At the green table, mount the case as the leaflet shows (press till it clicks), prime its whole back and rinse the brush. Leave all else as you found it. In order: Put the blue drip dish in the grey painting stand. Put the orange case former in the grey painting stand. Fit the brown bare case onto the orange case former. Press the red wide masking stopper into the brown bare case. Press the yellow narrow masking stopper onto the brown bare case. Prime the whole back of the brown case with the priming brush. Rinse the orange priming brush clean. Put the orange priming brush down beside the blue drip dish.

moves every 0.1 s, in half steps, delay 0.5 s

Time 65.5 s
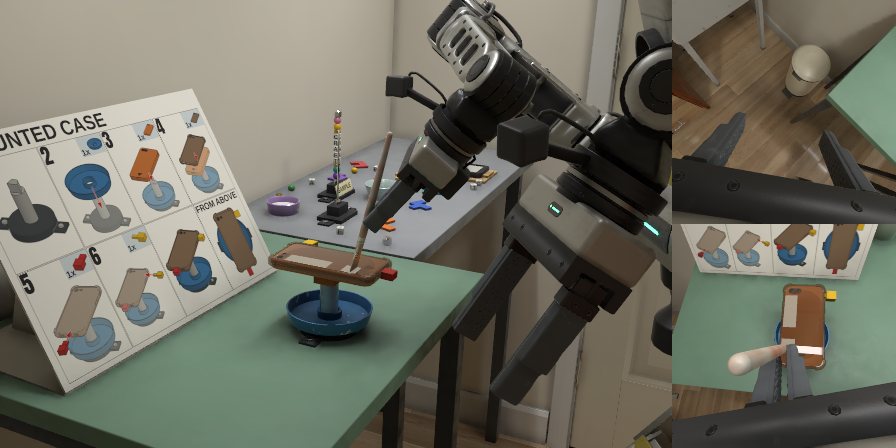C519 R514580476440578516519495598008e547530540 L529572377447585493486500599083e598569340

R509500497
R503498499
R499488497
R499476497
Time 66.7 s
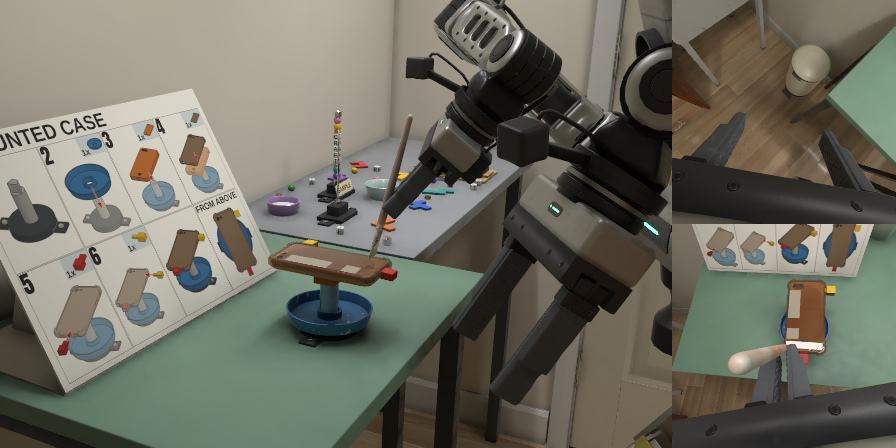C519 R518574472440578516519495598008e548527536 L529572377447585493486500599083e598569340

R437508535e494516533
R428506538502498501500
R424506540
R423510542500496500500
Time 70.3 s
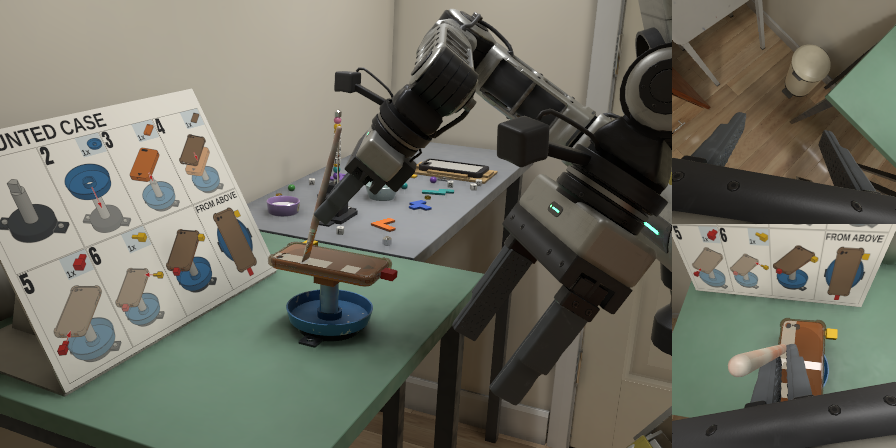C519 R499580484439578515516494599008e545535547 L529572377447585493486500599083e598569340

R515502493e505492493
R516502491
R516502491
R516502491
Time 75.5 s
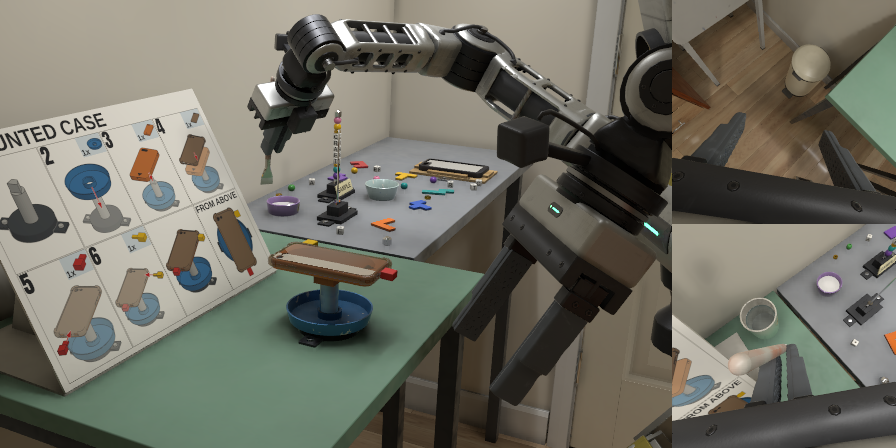C519 R477577559470578554583493555008e553543568 L529572377447585493486500599083e598570340

R501526600502524501500
R503534570502516501500
R501538537500508500500
R500524514
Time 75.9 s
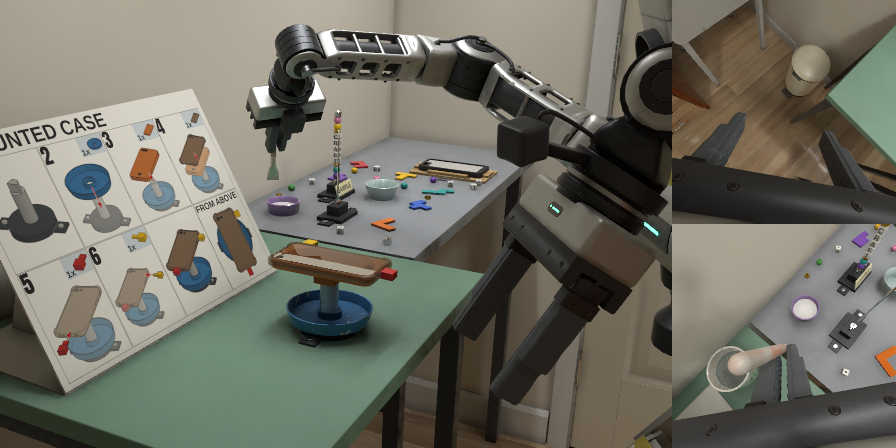C519 R477582579480578559591493540008e555546572 L529572377447585493487500599083e598569340

R499508502
hold
hold
hold
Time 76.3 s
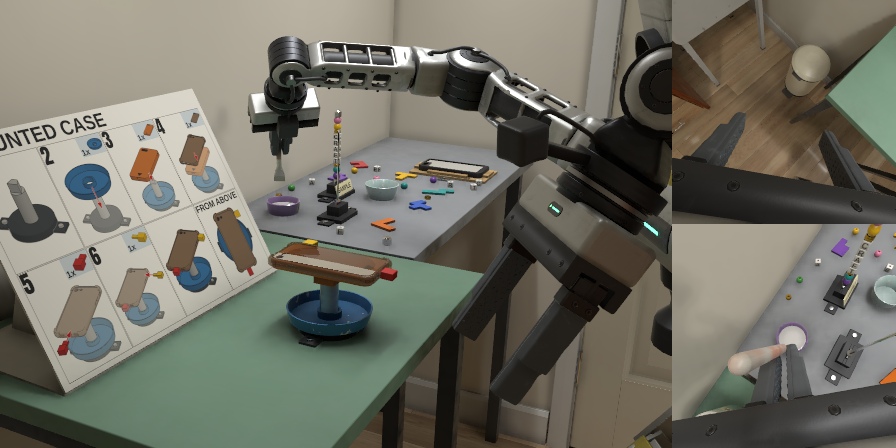C519 R477588597489578561596493526008e555551574 L529572377447585493487500599083e598569340

hold
R501512516
R504526529
R504536532
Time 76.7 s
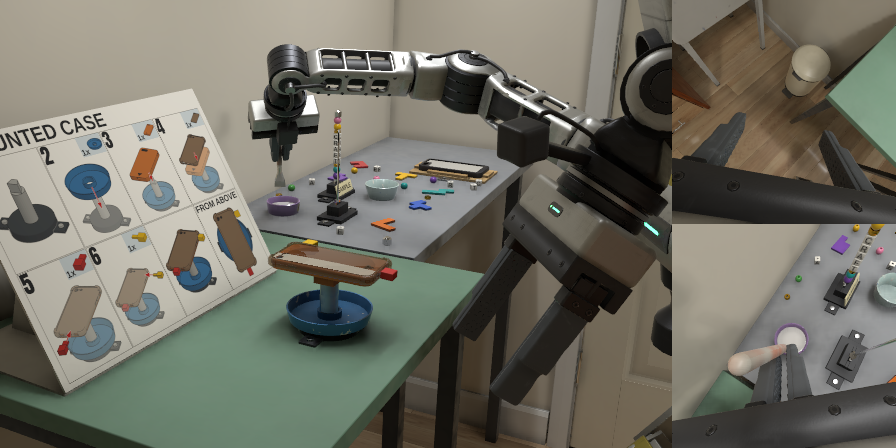C519 R477590598489578561597493525008e554552575 L529572377447585493486500599083e598569340

R503536524
R501534516
R501532506
R499524497
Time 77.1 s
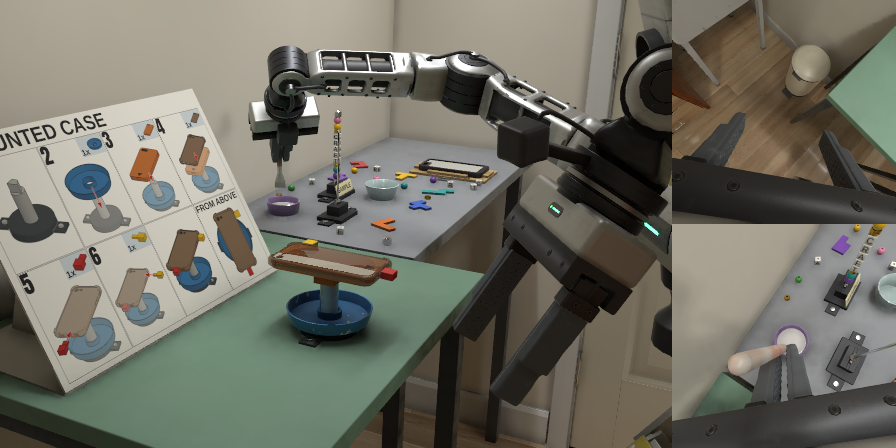C519 R478593601489578561597493525008e555554576 L529572377447585493487500599083e598569340

R500514490
R499506487
R499502487
R500500490
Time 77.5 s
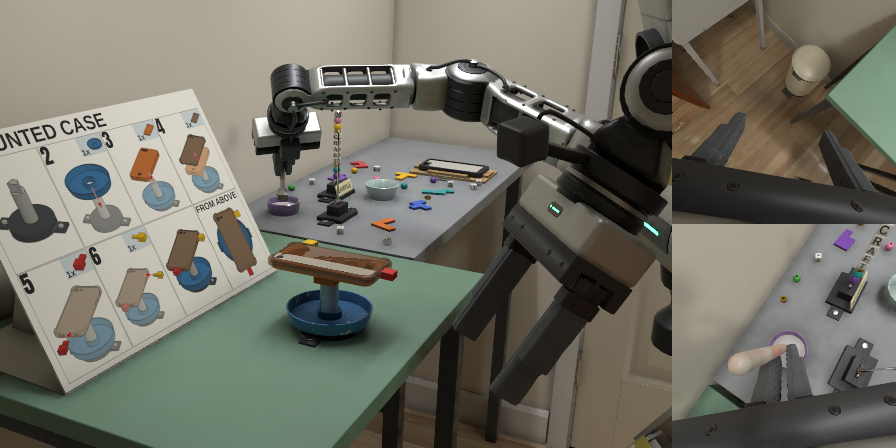C519 R478600605489578561597493525008e556557578 L529572377447585493487500599083e598569340

hold
hold
hold
R501480503
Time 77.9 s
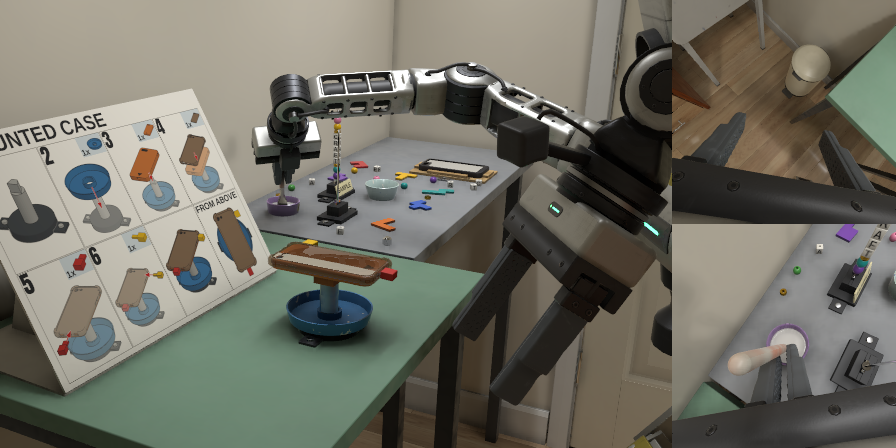C519 R478602603489578561597493525008e556558578 L529572377447585493486500599083e598569340

R501458503e502478494
R501438491500498500500
R504434473500492500500
R506450439500480500500
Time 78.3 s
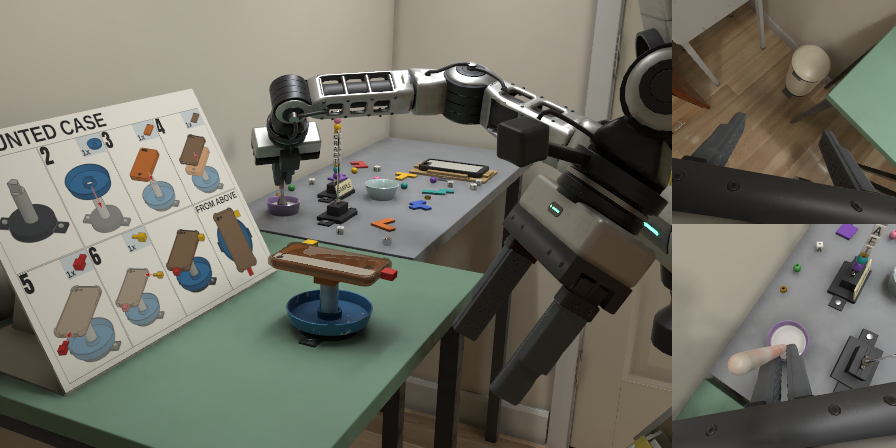C519 R478602602489578561597493525008e555557578 L529572377447585493486500599083e598569340

R509470409500472500500
R509480395500468500500
R512484391500466500500
R513484390500466500500
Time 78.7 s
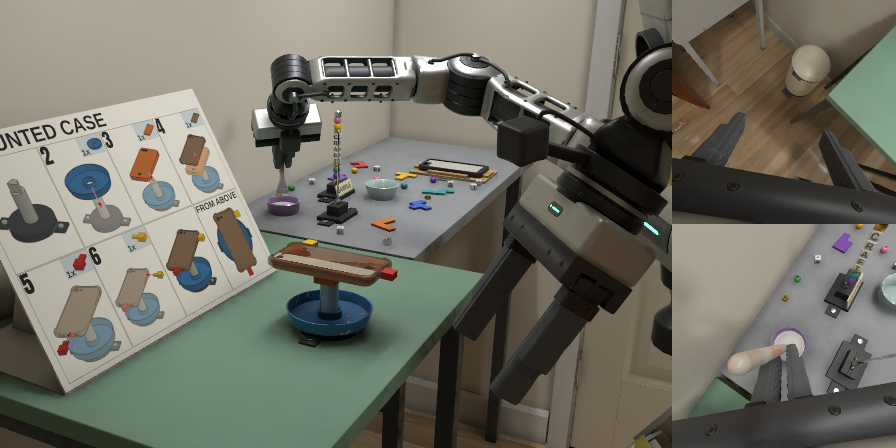C519 R478593601488578561596494527008e556554577 L529572377447585493486500599083e598569340

R513484390498466499500
R511482389498466499500e494478484
R511484389500468500500e490476479
R511484389500468500500e488476475
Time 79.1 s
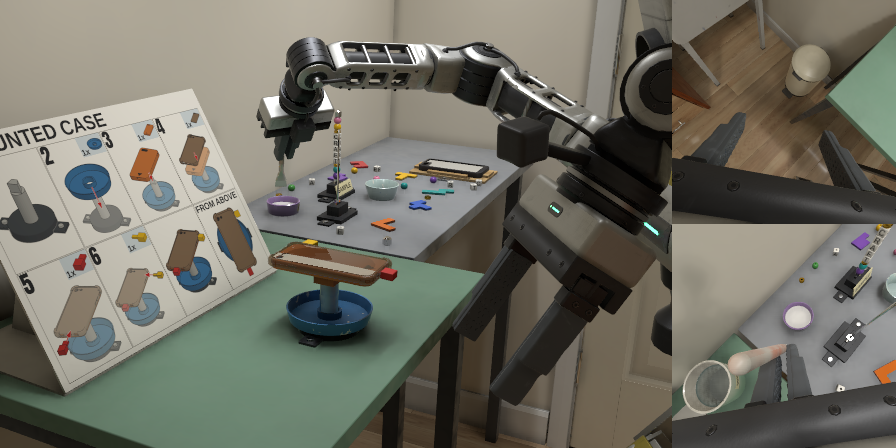C519 R480585578473578557587494549008e560549578 L529572377447585493486500599083e598569340

R511484389498466499500
R513484390498466499500
R513482390500466500500
R513482390500466500500
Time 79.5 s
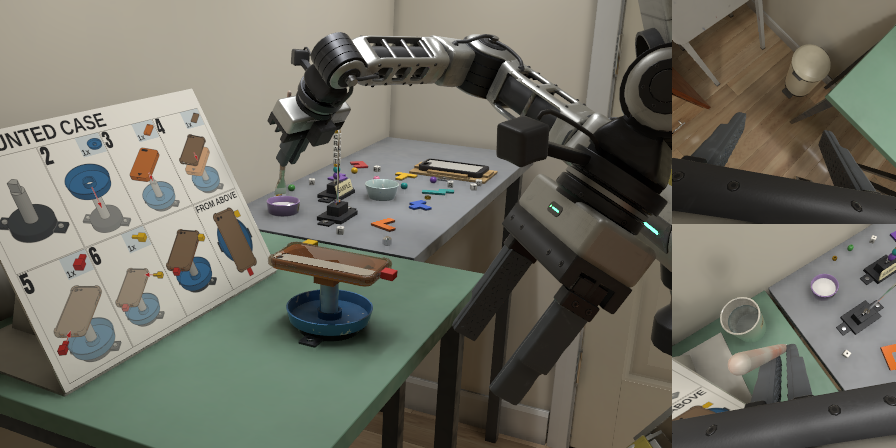C519 R483582558462578550574493567008e560546577 L529572377447585493486500599083e598569340

R514484388500466500500
R514484388498466499500e480478455
R513484390498466499500e482476451
R511488396500468500500
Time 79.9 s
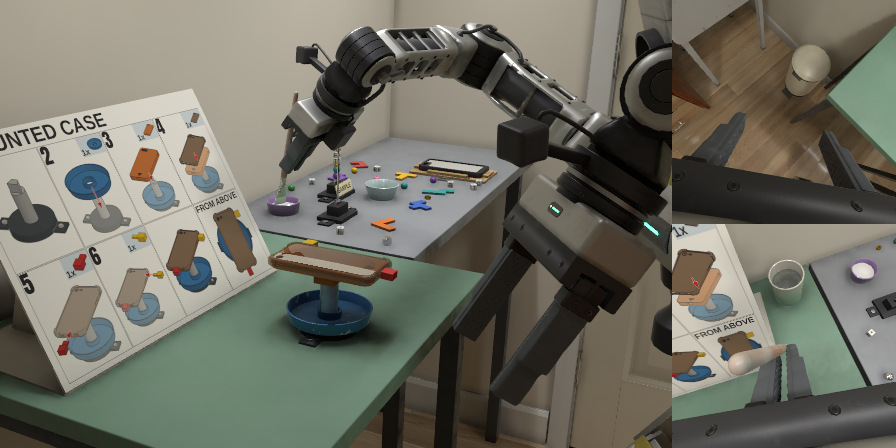C519 R485578534451578538555494583008e557542571 L529572377447585493486500599083e598569340

R512498409500472500500
R508518442500482500500
R503532478500492500500
R499526497
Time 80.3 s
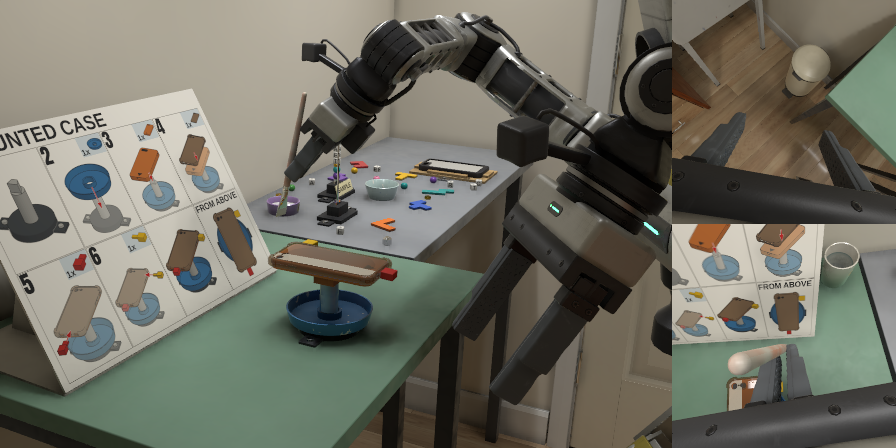C519 R488575509443578525532493594008e552537562 L529572377447585493486500599083e598569340

hold
hold
hold
R500506500497508501500
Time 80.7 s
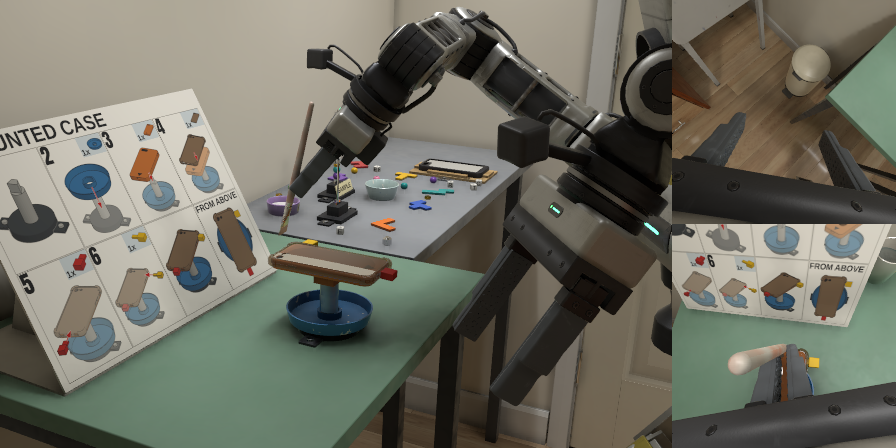C519 R490576493440578515516493599008e548535553 L529572377447585493486500599083e598569340

R500510500496514502500
R500512500499510502500
R503510499500504500500
R507506497
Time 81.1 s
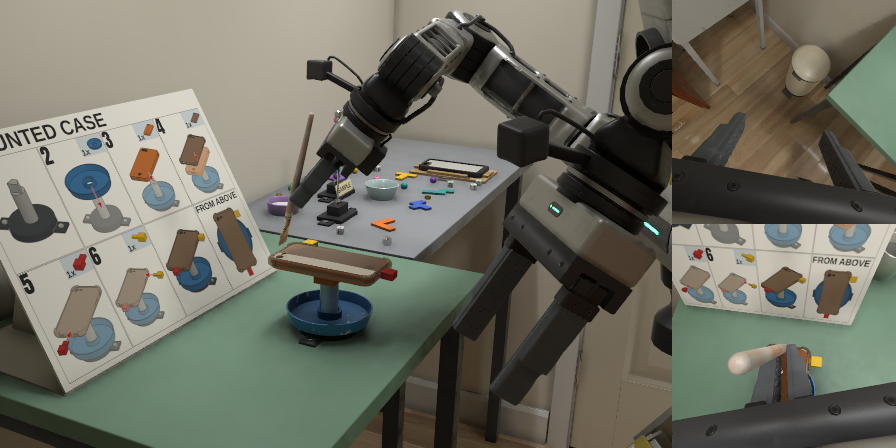C519 R490578493439578515515493599008e548536553 L529572377447585493486500599083e598569340

R512504494
R516504491
R518504491
R518504491
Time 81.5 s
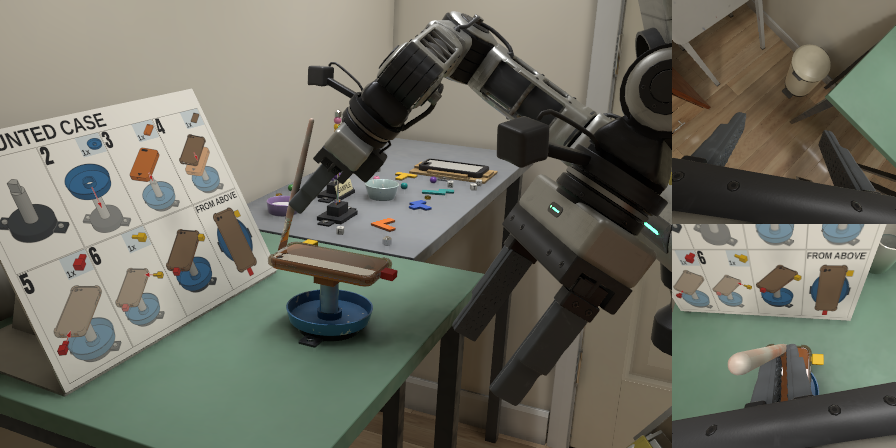C519 R490580493440578518522495597008e547536552 L529572377447585493486500599083e598569340

R518504491
R517502493
R517502493
R516504491
